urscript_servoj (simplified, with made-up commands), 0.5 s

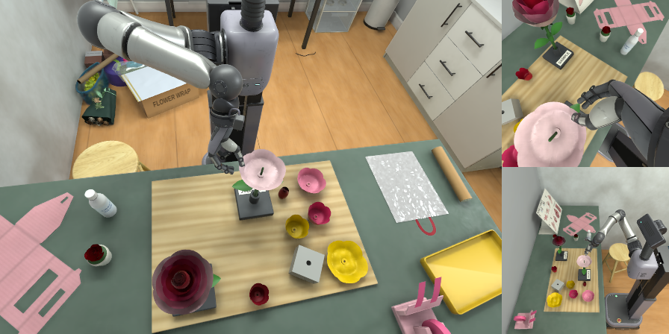R joints 147 50 55 122 102 75 -16, 460 -106 1175, 43 55 -72, 9 -82 -57, 18, tips 13 24 105, 20 55 105, 5 55 105, -8 34 55. Torso joints 838. Base. Camera 761 -179 1713, -47 18 -86, 18 98 10
servoj([2.5580, 0.8682, 0.9602, 2.1230, 1.7887, 1.3154, -0.2762])
rq_move(199)
set_thumb([0.013, 0.024, 0.105])
set_index([0.020, 0.055, 0.105])
set_middle([0.005, 0.055, 0.105])
set_ring([-0.008, 0.034, 0.055])
set_torso([0.838])
set_base([0.000, 0.000, 0.0000])

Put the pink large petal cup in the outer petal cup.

servoj([2.5925, 0.6198, 1.0858, 2.2463, 1.9354, 1.3715, 0.0268])
